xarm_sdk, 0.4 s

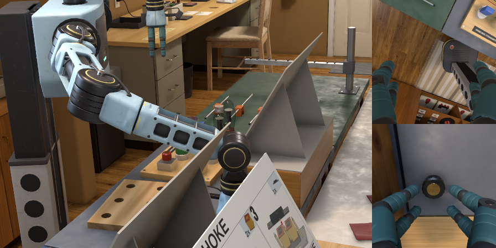R 441 -562 52, 0 0 -100, 42 91 0, 42, tips 19 -29 131, 19 30 131, -19 29 131, -19 -29 131. L 272 333 285, 0 0 -100, 0 -100 0, 112, tips 19 66 131, 19 -66 131, -19 -66 131, -19 66 131. Base. Camera 343 -1697 754, 0 94 -34, 100 -2 -5
right.set_servo_cartesian([441.3, -561.9, 52.2, 179.9, -0.2, 155.5])
right.set_gripper_position(319)
right.move_thumb(19.1, -28.6, 131.2)
right.move_index(18.6, 29.6, 131.0)
right.move_middle(-18.6, 28.7, 131.0)
right.move_ring(-18.6, -28.8, 131.1)
left.set_servo_cartesian([271.8, 333.4, 285.0, -179.9, 0.1, 0.0])
left.set_gripper_position(850)
left.move_thumb(18.6, 66.1, 131.0)
left.move_index(18.6, -66.1, 131.0)
left.move_middle(-18.6, -66.1, 131.0)
left.move_ring(-18.6, 66.1, 131.0)
base.move(0.0, 0.0, 0.0)

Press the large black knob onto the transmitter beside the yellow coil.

right.set_servo_cartesian([433.4, -559.3, 22.5, 180.0, -0.2, 155.5])
right.set_gripper_position(318)
right.move_index(18.6, 29.2, 130.9)
right.move_middle(-18.6, 28.5, 130.9)
right.move_ring(-18.6, -28.4, 131.2)
left.set_servo_cartesian([271.6, 333.5, 284.9, -180.0, 0.1, 0.0])
base.move(0.1, 0.0, 0.0)
